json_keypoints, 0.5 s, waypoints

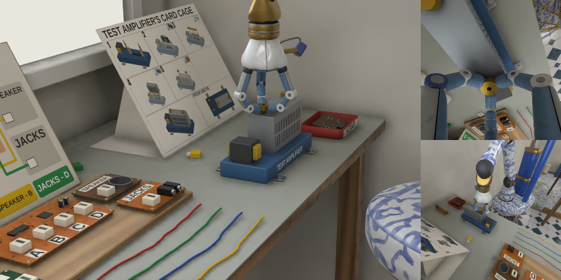R 449 129 113, 0 -1 -100, -76 65 0, 19, tips 0 -20 131, 14 7 131, -15 8 131. Camera -462 1105 503, 70 -64 -32, -68 -73 -2
{"arm": {"points": [448.7, 129.7, 232.6, 463.5, 116.4, 112.7, 433.8, 141.7, 112.6], "thumb": [0.0, -19.6, 131.3], "index": [14.3, 7.5, 131.3], "middle": [-14.7, 8.3, 131.4]}}

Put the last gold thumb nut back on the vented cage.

{"arm": {"points": [452.8, 131.1, 232.4, 448.7, 119.5, 112.4, 456.7, 142.1, 112.3], "thumb": [0.0, -12.4, 127.3], "index": [6.6, 2.7, 126.8], "middle": [-8.2, 1.5, 126.4]}}
